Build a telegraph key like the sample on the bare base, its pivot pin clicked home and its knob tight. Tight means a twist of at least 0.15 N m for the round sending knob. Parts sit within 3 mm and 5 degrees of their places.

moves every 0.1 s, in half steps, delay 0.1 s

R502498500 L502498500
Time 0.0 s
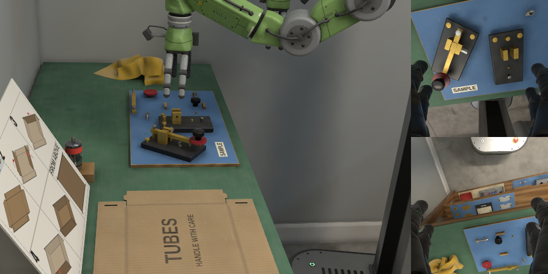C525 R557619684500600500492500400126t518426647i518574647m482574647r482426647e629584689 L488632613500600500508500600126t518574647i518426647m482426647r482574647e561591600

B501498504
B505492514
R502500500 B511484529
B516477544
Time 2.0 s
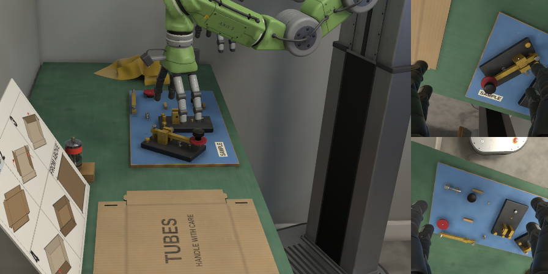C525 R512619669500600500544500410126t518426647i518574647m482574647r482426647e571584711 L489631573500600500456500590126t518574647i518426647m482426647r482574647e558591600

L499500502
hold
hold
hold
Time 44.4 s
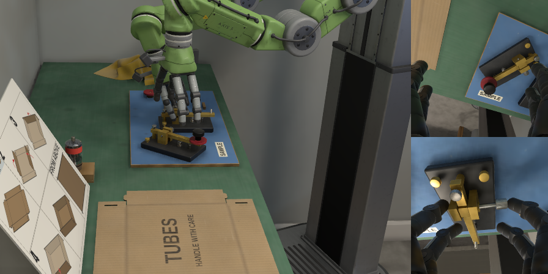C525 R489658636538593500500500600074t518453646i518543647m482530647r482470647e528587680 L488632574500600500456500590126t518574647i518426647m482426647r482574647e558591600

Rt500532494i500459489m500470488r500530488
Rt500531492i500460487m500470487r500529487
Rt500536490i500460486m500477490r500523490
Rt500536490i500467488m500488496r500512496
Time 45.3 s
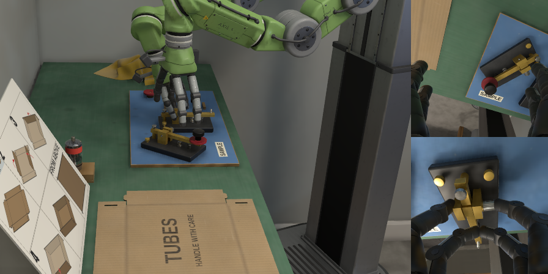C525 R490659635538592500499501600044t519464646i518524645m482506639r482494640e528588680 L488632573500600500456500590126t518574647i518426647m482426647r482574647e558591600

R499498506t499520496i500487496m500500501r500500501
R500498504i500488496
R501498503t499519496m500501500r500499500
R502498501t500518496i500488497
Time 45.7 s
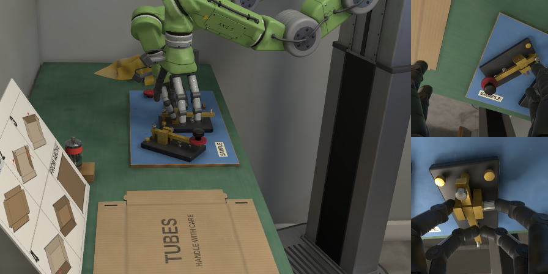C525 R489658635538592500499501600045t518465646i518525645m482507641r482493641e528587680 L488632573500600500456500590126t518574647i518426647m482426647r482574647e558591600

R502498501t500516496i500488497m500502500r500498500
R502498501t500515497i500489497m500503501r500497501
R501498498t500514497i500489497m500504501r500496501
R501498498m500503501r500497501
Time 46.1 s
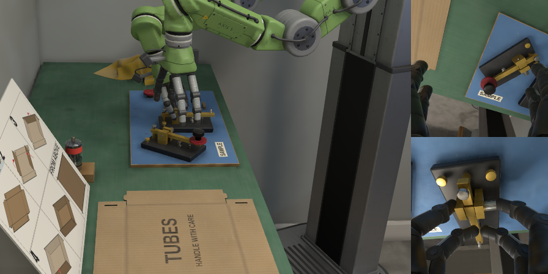C525 R489658634538593500500500600045t518466646i518527646m482509641r482491641e528587679 L488632574500600500456500590126t518574647i518426647m482426647r482574647e558591600

R502498497
hold
Ri500486496
Rt500510498i500486497m500501501r500499501
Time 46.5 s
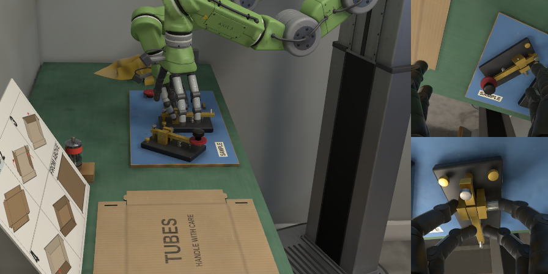C525 R489658633538593500500500600046t518469646i518530646m482511642r482488642e527587679 L488632574500600500456500590126t518574647i518426647m482426647r482574647e558591600

Rt500509498i500487497m500502501r500498501
Ri500488497m500503501r500497501
Rt500505500i500497500m500515504r500485504
Rt500500501i500501501m500519504r500481504
Rt500495501i500506501m500521503r500479503
Rt500494500i500506500
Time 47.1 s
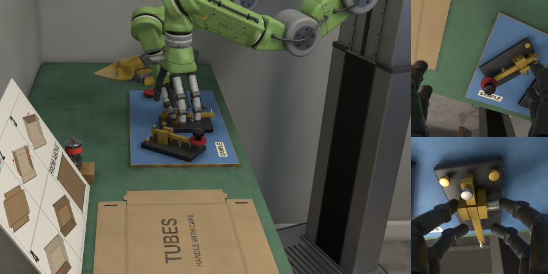C525 R489658633538593500500500600048t518468647i518532647m482526646r482474646e527587678 L488632574500600500456500590126t518574647i518426647m482426647r482574647e558591600

Ri500506500
Rt500498499i500503499
Ri500500499
Rt500501500i500499500
hold
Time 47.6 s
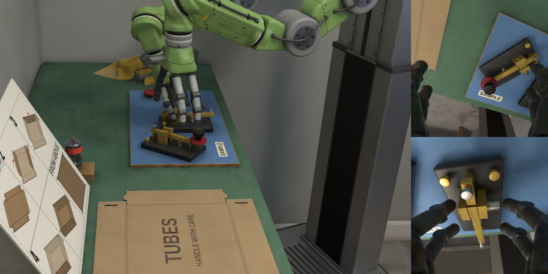C525 R489658633538593500500500600058t518464647i518537647m482536646r482464646e527587678 L488632574500600500456500590126t518574647i518426647m482426647r482574647e558591600

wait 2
R503486502t500504500i500496500m500496500r500504500
R502472505t500505500i500495500m500495500r500505500
R492458523500500504500t500505500i500495500
R481454547501502510500t500501500i500498500m500499500r500502500
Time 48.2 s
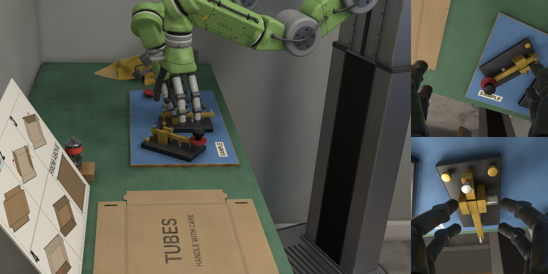C525 R489655634537593500500500600051t518467647i518534647m482533646r482467647e528586679 L488632574500600500456500590126t518574647i518426647m482426647r482574647e558591600

R470466575501502514500t500507498i500490498m500490498r500510498
R460486597501502519500t500508498i500488498m500489498r500511498
R456498608500502521500t500501500i500499500m500499500r500501500
R453500609501502523500
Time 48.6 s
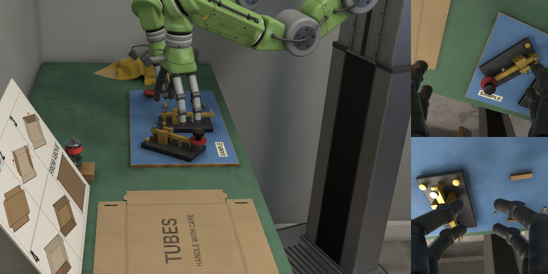C525 R482650650526597499501501600034t518474645i518524645m482524645r482476645e532586687 L488632574500600500456500590126t518574647i518426647m482426647r482574647e558591600

R454500607502502522500
R454500607504502523500m500503501
R455500606504502523500
R458504600502502522500
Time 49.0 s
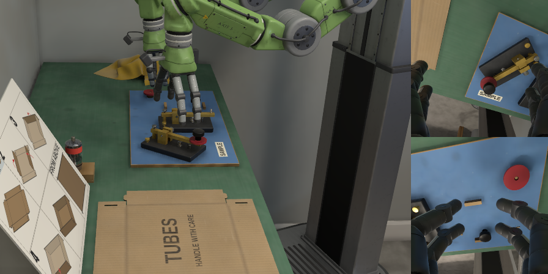C525 R472650672511599499503501600043t518470646i518530646m482529646r482471646e537589697 L488632574500600500456500590126t518574647i518426647m482426647r482574647e558591600

R470526575502500517500
R481548547501500510500
R493550521502500505500
R497536505
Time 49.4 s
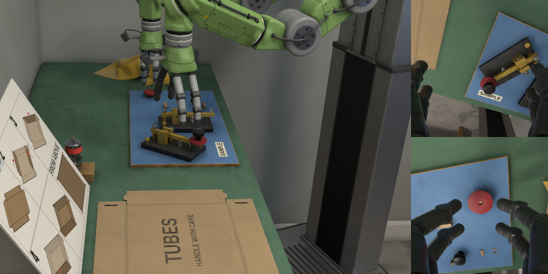C525 R465656685501600499504500600044t518470646i518530646m482530647r482471646e540593703 L488632574500600500456500590126t518574647i518426647m482426647r482574647e558591600

R503518499
hold
hold
hold
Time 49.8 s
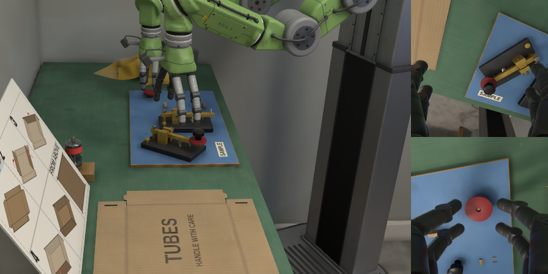C525 R465660686500600500503500600044t518470646i518530646m482530647r482471646e541595703 L488632574500600500456500590126t518574647i518426647m482426647r482574647e558591600

R503508499
R503518499
R503522499
R501520498
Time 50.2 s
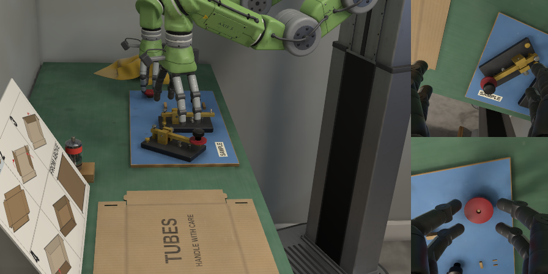C525 R466662685500600500503500600044t518470646i518530646m482530647r482471646e541596703 L488632574500600500456500590126t518574647i518426647m482426647r482574647e558591600

R503520499
R503516499
R502508501
R502502501
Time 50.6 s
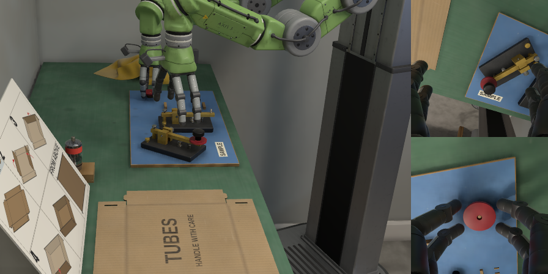C525 R465666685500600500503500600044t518470646i518530646m482530647r482471646e541597703 L488632574500600500456500590126t518574647i518426647m482426647r482574647e558591600

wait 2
Rt500502500i500498500m500497500r500502500
Rt500505500i500495500m500495500r500504500
Rm500495500
Rt500505500i500495500m500495500r500504500
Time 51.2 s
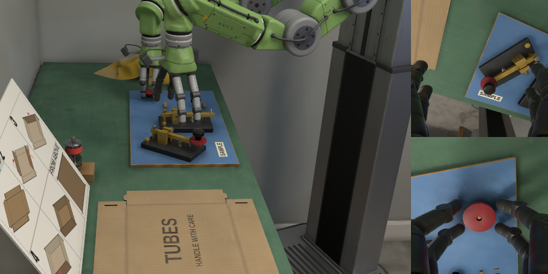C525 R465666685500600500503500600040t518472646i518528646m482528647r482472646e541597703 L488632574500600500456500590126t518574647i518426647m482426647r482574647e558591600

Rt500505500i500495500m500495500r500504500
Rt500505500m500495500r500504500
Rt500505500i500496500m500495500r500504500
Rt500499500i500495500m500495500r500504500
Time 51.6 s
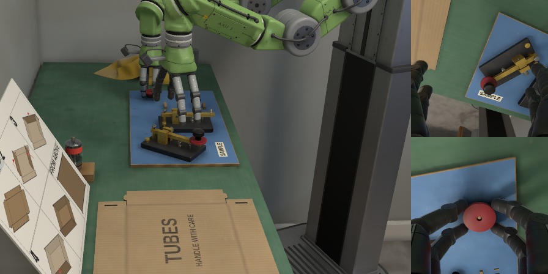C525 R465666685500600500503500600029t518478646i518523646m482522647r482476646e541597703 L488632574500600500456500590126t518574647i518426647m482426647r482574647e558591600

Rt500501500i500499500m500499500r500501500
Rt500505498i500493498m500493497r500506498
Rt500511497i500488496m500487495r500513496
Rt500513495i500484494m500483493r500517494
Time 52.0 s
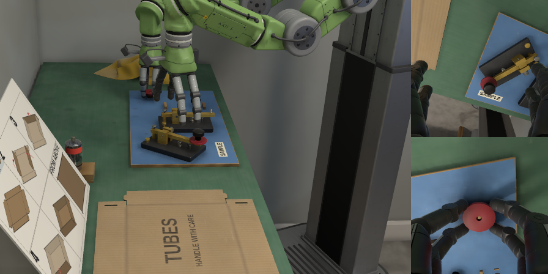C525 R465666685500600500503500600026t519479647i518521647m482521647r482478646e541597703 L488632574500600500456500590126t518574647i518426647m482426647r482574647e558591600

Ri500486495m500485495r500515495
Rm500485495
hold
Rt499510497i500486495
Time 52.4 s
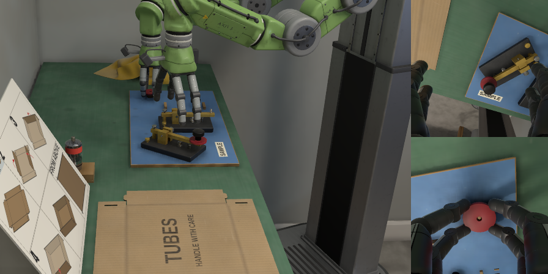C525 R465666685500600500503500600022t519482646i518519646m482519646r482480646e541597703 L488632574500600500456500590126t518574647i518426647m482426647r482574647e558591600

hold
R503496499
R503490499
R502478501
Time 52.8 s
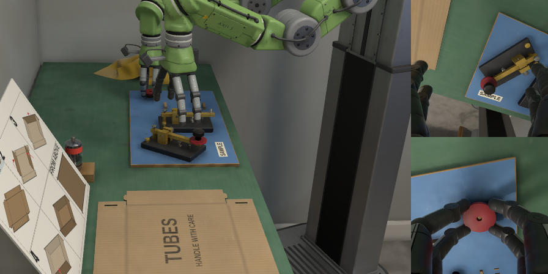C525 R465666685500600500503500600022t519481646i518519646m482519646r482480646e541597703 L488632574500600500456500590126t518574647i518426647m482426647r482574647e558591600

R502460501
R504444497
R516432484
R532434467
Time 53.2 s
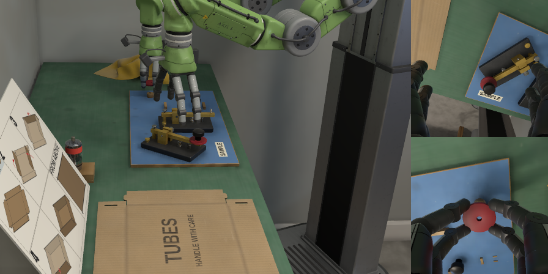C525 R466657685500600500504500600022t519481646i518519646m482519646r482480646e541595703 L488632574500600500456500590126t518574647i518426647m482426647r482574647e558591600

R551454446
R567480429
R573498422
R571500421
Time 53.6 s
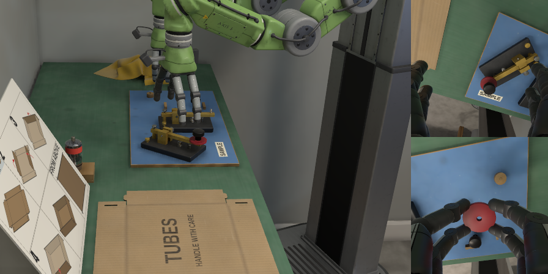C525 R476649673499600500503500600022t519481646i518519646m482519646r482480646e547593701 L488632574500600500456500590126t518574647i518426647m482426647r482574647e558591600

R573500422
R573500422
R574500420
R574500420
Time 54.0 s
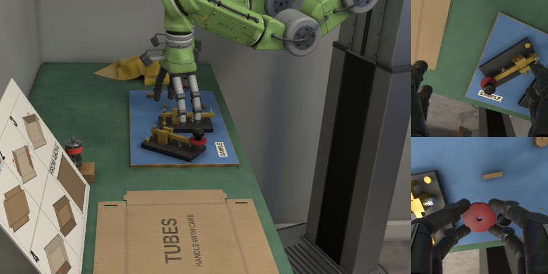C525 R491650656500600501503499600022t519481646i518519646m482519646r482480646e554595700 L488632574500600500456500590126t518574647i518426647m482426647r482574647e558591600

R573498422
R570500422
R564502430
R554508441
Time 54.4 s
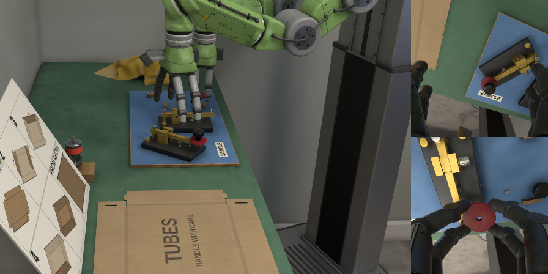C525 R506650640500600501503499600022t519481646i518519646m482519646r482480646e557596697 L488632574500600500456500590126t518574647i518426647m482426647r482574647e558591600

R533514466
R514520487
hold
R501506503
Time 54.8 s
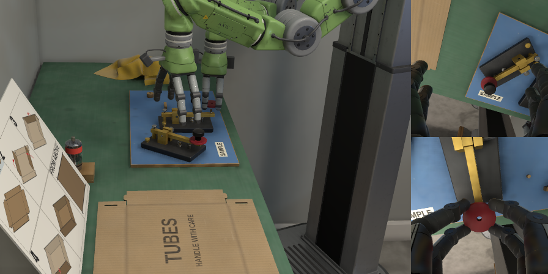C525 R511653633500600501503499600022t519481646i518519646m482519646r482480646e558597695 L488632573500600500456500590126t518574647i518426647m482426647r482574647e558591600

hold
hold
Rt499510496i501486495m501485495r501513496
R502502501499500502500
R501508503i501486495m501486495r501513496
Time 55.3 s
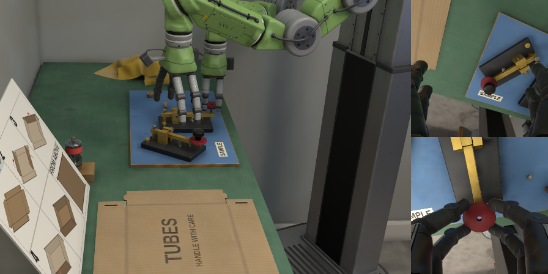C525 R511654634500600500503500600022t519481646i518519646m482519646r482480646e558598695 L488632574500600500456500590126t518574647i518426647m482426647r482574647e558591600

R501510503i501486495m501486495r501513495
R501510503i501486495m501486495r501513495
R502512501i501486495m501485495r501513495
R502512501i501486495m501485495r501513496
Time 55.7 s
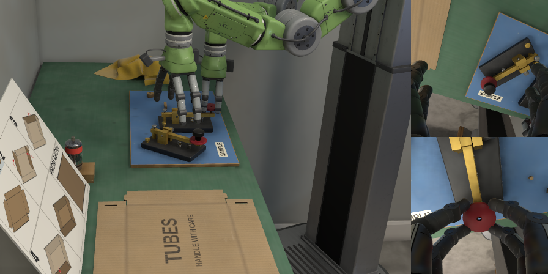C525 R511656634500600500503500600022t519481646i518519646m482519646r482480646e558599695 L488632574500600500456500590126t518574647i518426647m482426647r482574647e558591600

R502510501i501486495m501485495r501513496
R502510501i501486495m501485495r501513496
R502508501i501486494m501485495r501513495
Ri501486494m501486495r501513495
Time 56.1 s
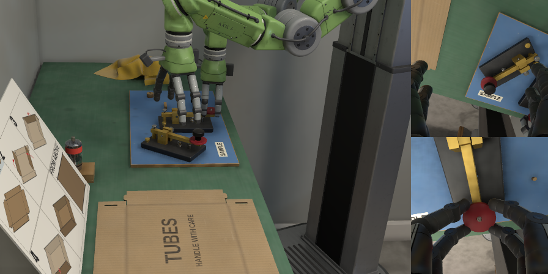C525 R511658634500600500503500600022t519481646i518519646m482519646r482480646e558599695 L488632574500600500456500590126t518574647i518426647m482426647r482574647e558591600

Ri502486495m502486495r502513495
Ri502486495m502486495r502513495
Ri501487496m501486496r501513496
Rt499505498i501494498m501493498r501506498
Rt500499500i500499500m500499500r500500501
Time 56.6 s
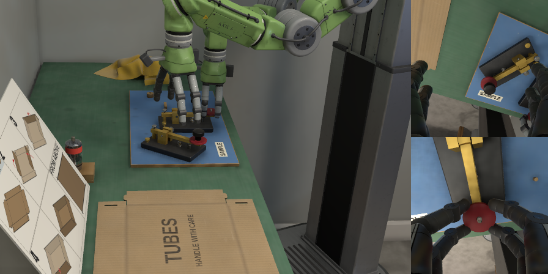C525 R511659634500600500503500600022t519481646i518519646m482519646r482480646e558600695 L488632574500600500456500590126t518574647i518426647m482426647r482574647e558591600

Ri500501500m500501500r500499500
Rt500499500i500501500m500502500r500499500
Rt500498500i500502500m500502500r500498500
Rt500497500i500503500m500503500r500497500
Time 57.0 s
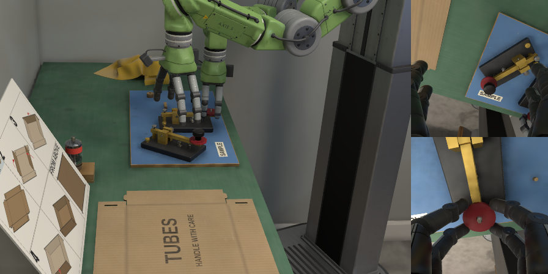C525 R511659634500600500503500600026t519479646i518521646m482521647r482478646e558600695 L488632574500600500456500590126t518574647i518426647m482426647r482574647e558591600

Rt500493500i500507500m500506500r500493500
Rt499494500m500506500
Ri500504500r500497500
Rm500502500
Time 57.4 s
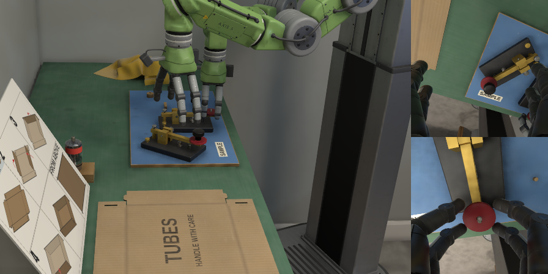C525 R511659634500600500503500600037t519473646i518526646m482526647r482473646e558600695 L488632574500600500456500590126t518574647i518426647m482426647r482574647e558591600

hold
hold
R502488501t500503500i500497500m500497500r500503500
R503476504t500504500i500496500m500495500r500504500
R498460515t500504500i500496500r500504500
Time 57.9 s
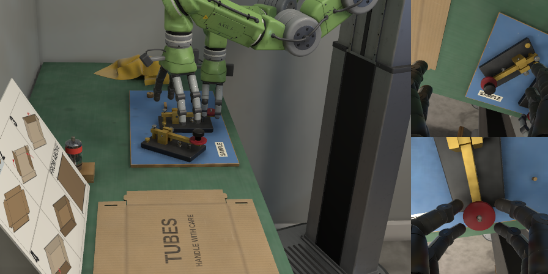C525 R511657634500600500504500600038t518473646i518527646m482527647r482473646e558599695 L488632574500600500456500590126t518574647i518426647m482426647r482574647e558591600

R493452533500502500500t501500500i500499500m500499500r500501500
R484466562t500504499i500494499m500494498r500506499
R477486588501504498500t500502500i500499500m500498500r500501500
R472498599503504499500i500497499m500496499r500503499
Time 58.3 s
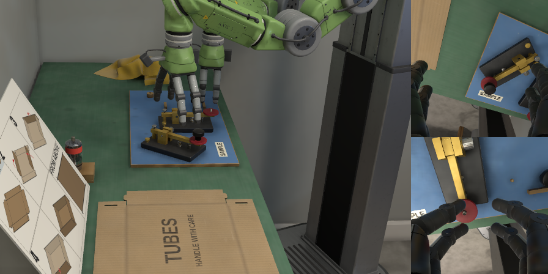C525 R509650643500600499504501600030t519477646i518522646m482522646r482478646e560597699 L488632573500600500456500590126t518574647i518426647m482426647r482574647e558591600

R473500602502504501500t500506499i500491498m500491498r500509498
R473502602502504501500t500501500i500499500m500499500r500501500
R474506596t500505499i500494499m500494499r500507499
R481524572503502499500t500497501i500505502m500506502r500495502
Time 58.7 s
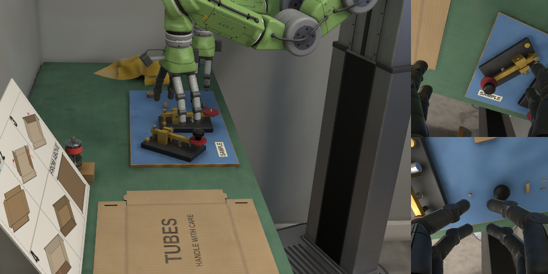C525 R503650663500600499508501600021t518481646i518518645m482517645r482482645e566597707 L488632574500600500456500590126t518574647i518426647m482426647r482574647e558591600

R490542543
R497544519502502501500
R499532506
hold
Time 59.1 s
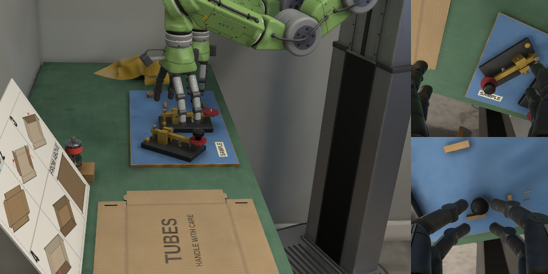C525 R501657671500600500509500600027t518478646i518521647m482521647r482479647e568598709 L488632574500600500456500590126t518574647i518426647m482426647r482574647e557591600

R502504501
hold
hold
R502506501
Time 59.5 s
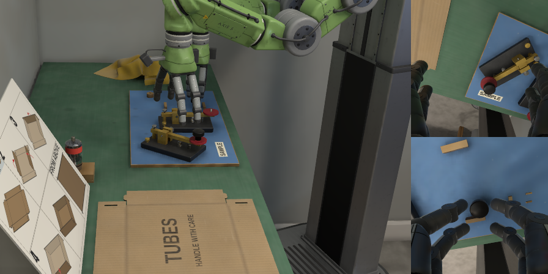C525 R501659671500600500509500600028t518478647i518522647m482522647r482478647e568599709 L488632574500600500456500590126t518574647i518426647m482426647r482574647e558591600

R502516501
R502522501
R502522501
R502520501
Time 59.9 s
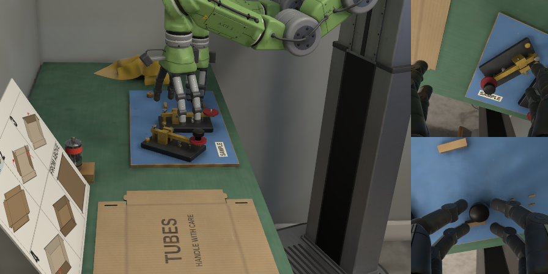C525 R500662671500600500509500600028t518478647i518522647m482522647r482478647e568600709 L488632574500600500456500590126t518574647i518426647m482426647r482574647e558591600

R502516501
R502510501
hold
hold
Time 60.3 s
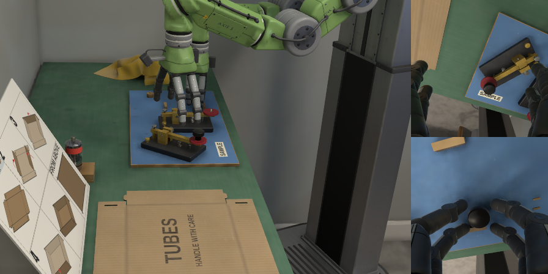C525 R500665671500600500509500600028t518478647i518522647m482522647r482478647e568601709 L488632574500600500456500590126t518574647i518426647m482426647r482574647e558591600

hold
Rt500505500i500495500m500495500r500505500
hold
Rt500505500i500495500m500495500r500505500
Rt500505500i500495500m500495500r500506500
Rt500505500i500495500m500495500r500505500
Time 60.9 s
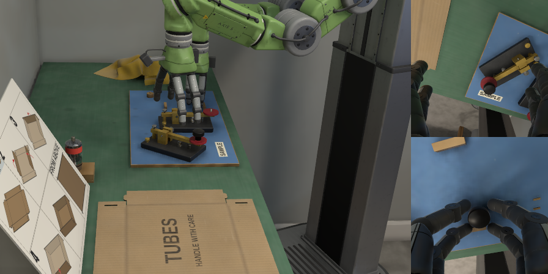C525 R500665671500600500509500600019t518483647i518518647m482518647r482482647e568601709 L488632574500600500456500590126t518574647i518426647m482426647r482574647e558591600

Rt500505500i500495500m500495500r500506500
Rt500505500i500494500m500494500r500506500
Rt500505500i500494500m500495500r500506500
Rt500505500i500494500m500494500r500506500
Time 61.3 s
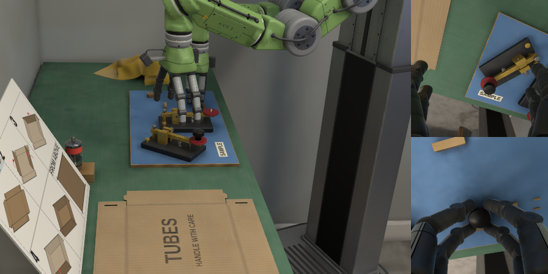C525 R500665671500600500509500600008t518489647i518512647m482512647r482488647e568601709 L488632574500600500456500590126t518574647i518426647m482426647r482574647e558591600

Rt500502499i500496498m500496498r500505498
Rt500505497i500490495m500489495r500511495
Rt500509495i500485492m500484492r500517491
Rt500510495i500485492m500482491r500519490
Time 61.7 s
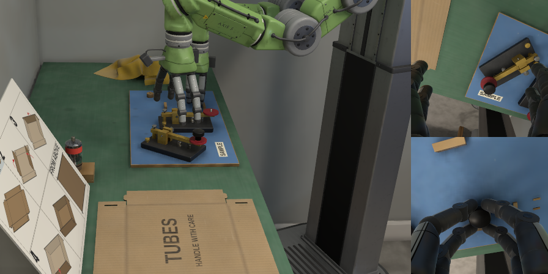C525 R500665671500600500509500600002t519491646i518509647m482511647r482489648e568601709 L488632574500600500456500590126t518574647i518426647m482426647r482574647e558591600

R503498499r500517492
Rm500483492r500516492
hold
hold
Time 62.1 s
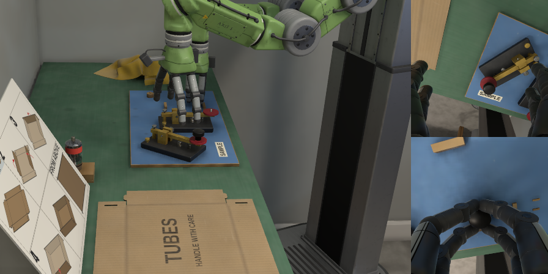C525 R500665671500600500509500600000t519494645i518506645m482510647r482491646e568601709 L488632574500600500456500590126t518574647i518426647m482426647r482574647e558591600

R504488497
R504476497e497488498
R503458499m500486493e497480498 Le500496500
R503444499500498500500t500506497i500489495m500489495r500513494
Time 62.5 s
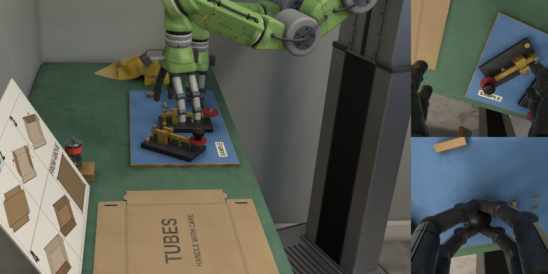C525 R500663671500600500509500600000t519494645i518506645m482506645r482493646e568600709 L488632574500600500456500590126t518574647i518426647m482426647r482574647e558591600

R505432487500482500500t499504499i500492497m500492497r500510496
R509430471500464500500t499505498i500490496m500490496r500512495
R515454453501444498500t499507497i500488495m500488494r500514494
R520482440501430498500t499508496i500486494m500486493r500516493
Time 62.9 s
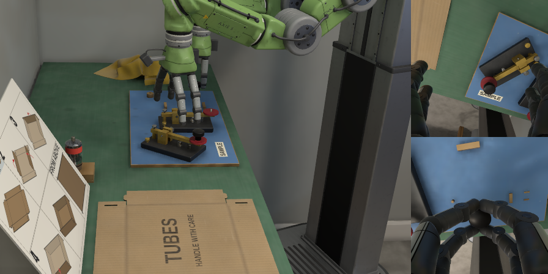C525 R501650668499600499496501600000t519494645i518506645m482507646r482492646e568595708 L488632574500600500456500590126t518574647i518426647m482426647r482574647e558591600

R521496434500424500500
R521498434500422500500
R520498435500422500500r500516492
R522498436498422499500
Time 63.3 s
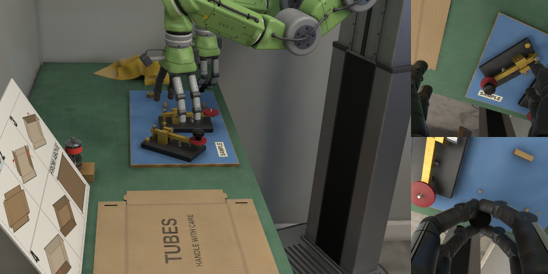C525 R505648655500600500446499584000t519494645i518506645m482507645r482493646e564593705 L488632574500600500456500590126t518574647i518426647m482426647r482574647e558591600

R522498436498422499500
R520498435498424499500
R519498442498430499500
R516500450498440499500
